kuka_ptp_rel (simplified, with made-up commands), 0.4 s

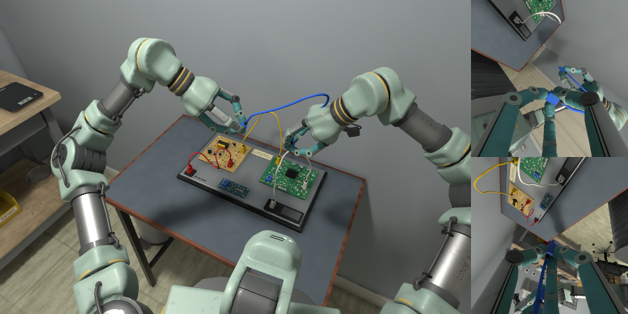R joints 114 36 -75 97 -92 94 55, 489 -56 1229, 20 55 -81, -96 27 -5, 5, tips 0 -11 147, 6 9 146, -6 8 146. L joints 104 37 -56 88 -88 105 5, 468 75 1284, 0 -76 -65, 87 -32 38, 14, tips 0 15 146, 10 -6 144, -15 -9 146. Torso joints 336. Base. Camera -92 7 1744, 70 9 -71, 14 -99 1

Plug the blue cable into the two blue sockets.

R: PTP_REL {A1 10.73, A2 -8.56, A3 -5.95, A4 -18.26, A5 1.76, A6 17.38, A7 -20.39}
R: GRIP(27.7)
L: PTP_REL {A1 -11.53, A2 1.82, A3 1.46, A4 10.70, A5 -1.25, A6 -11.62, A7 5.80}
L: GRIP(0.4)
